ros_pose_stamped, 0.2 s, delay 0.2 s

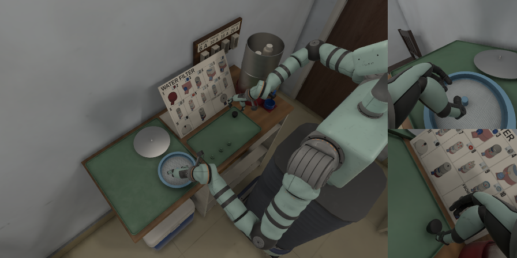R 473 -17 877, 0 0 -100, 94 35 0, 50, tips 13 8 105, 17 71 105, 3 70 105. L 413 432 865, 53 -25 -81, -42 -91 0, 18, tips 14 -18 90, 14 -61 91, 6 -36 62. Base. Camera 31 680 1870, 41 -37 -83, -67 -75 0
right_pose: {position: {x: 0.4727, y: -0.0167, z: 0.8772}, orientation: {x: -0.570, y: -0.821, z: 0.000, w: 0.000}}
right_gripper: {position: 0.0497}
right_thumb: {thumb_x: 0.0130, thumb_y: 0.0082, thumb_z: 0.1046}
right_index: {index_x: 0.0175, index_y: 0.0708, index_z: 0.1054}
right_middle: {middle_x: 0.0033, middle_y: 0.0702, middle_z: 0.1050}
left_pose: {position: {x: 0.4133, y: 0.4319, z: 0.8652}, orientation: {x: 0.929, y: -0.205, z: 0.301, w: 0.069}}
left_gripper: {position: 0.0180}
left_thumb: {thumb_x: 0.0138, thumb_y: -0.0178, thumb_z: 0.0904}
left_index: {index_x: 0.0138, index_y: -0.0606, index_z: 0.0914}
left_middle: {middle_x: 0.0055, middle_y: -0.0362, middle_z: 0.0623}
base: {forward: 0.0000, left: 0.0000, turn_left: 0.000}

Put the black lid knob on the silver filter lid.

right_pose: {position: {x: 0.4720, y: -0.0159, z: 0.8544}, orientation: {x: -0.570, y: -0.822, z: 0.000, w: 0.000}}
right_gripper: {position: 0.0496}
right_thumb: {thumb_x: 0.0131, thumb_y: 0.0079, thumb_z: 0.1046}
right_index: {index_x: 0.0174, index_y: 0.0711, index_z: 0.1054}
right_middle: {middle_x: 0.0032, middle_y: 0.0705, middle_z: 0.1047}
left_pose: {position: {x: 0.4219, y: 0.4283, z: 0.8364}, orientation: {x: 0.929, y: -0.204, z: 0.302, w: 0.067}}
left_gripper: {position: 0.0181}
left_thumb: {thumb_x: 0.0139, thumb_y: -0.0181, thumb_z: 0.0899}
left_index: {index_x: 0.0137, index_y: -0.0607, index_z: 0.0914}
left_middle: {middle_x: 0.0055, middle_y: -0.0362, middle_z: 0.0619}
base: {forward: 0.0000, left: -0.0002, turn_left: 0.000}
